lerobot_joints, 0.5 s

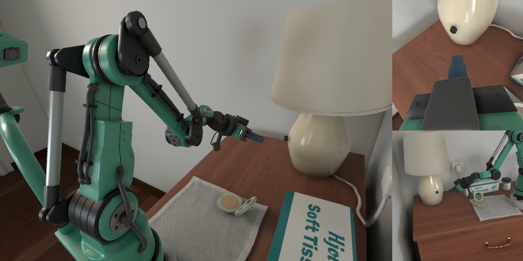R joints -6 26 146 -48 58 56, 405 -69 116, 60 -57 -56, -62 -78 13, 0. Camera -71 -238 406, 69 57 -45, 58 -81 -13
{"j1.pos": -6.4, "j2.pos": 26.2, "j3.pos": 146.5, "j4.pos": -48.3, "j5.pos": 57.6, "j6.pos": 55.7, "grip.pos": 0}

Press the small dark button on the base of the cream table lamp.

{"j1.pos": -4.1, "j2.pos": 43.3, "j3.pos": 149.9, "j4.pos": -60.4, "j5.pos": 50.0, "j6.pos": 69.8, "grip.pos": 0}
